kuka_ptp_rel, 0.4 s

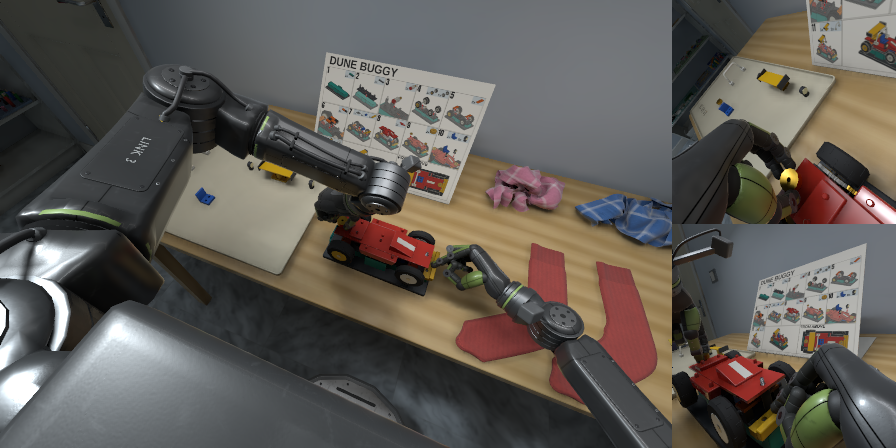R joints 16 41 -44 93 128 -24 -40, 441 -63 64, -5 85 -52, 89 28 37, 0, tips 21 44 80, 18 43 123, 6 43 75, -10 40 66, -22 39 60. L joints 86 26 -110 106 62 -102 149, 445 159 100, -1 -1 -100, -40 -92 1, 17, tips 13 -30 124, 23 -63 124, 6 -62 124, -10 -40 63, -21 -39 57. Torso joints 446. Base. Head 22 55. Camera 89 26 624, 53 22 -82, 38 -93 0

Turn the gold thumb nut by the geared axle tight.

R: PTP_REL {A1 0.05, A2 -0.01, A3 0.04, A4 -0.10, A5 0.06, A6 -0.11, A7 0.00}
R: SET_index({index_x -0.1, index_y 1.1, index_z 0.5})
L: PTP_REL {A1 5.15, A2 12.10, A3 -8.60, A4 13.12, A5 -20.79, A6 24.37, A7 -33.94}
L: GRIP(1.5)
L: SET_index({index_x -0.2, index_y 1.2, index_z 0.3})
L: SET_ring({ring_x 0.0, ring_y 0.3, ring_z -3.8})
L: SET_little({little_x 0.1, little_y -0.5, little_z -1.5})
